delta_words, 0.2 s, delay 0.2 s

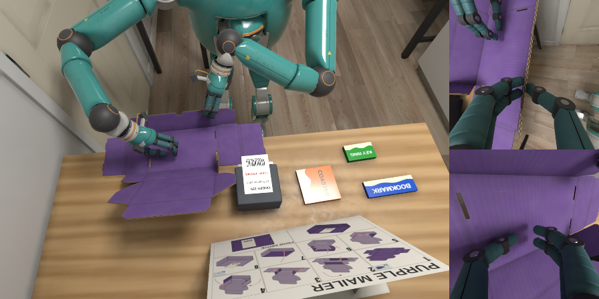R -239 763 379, 46 89 1, 89 -46 3, 25, tips 0 -19 143, 12 23 147, -12 22 146. L -114 733 503, -37 85 -38, -17 34 92, 1, tips 0 9 144, 12 -8 145, -12 -10 146. Base. Camera 789, -7 89 45, 100 8 0

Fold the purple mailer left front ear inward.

R right 3 down 7 away 1 tipaway 0 open 8t500492504i500500500m500500500 L near 1 open 16t500508501i500492501m500493500 B500500500
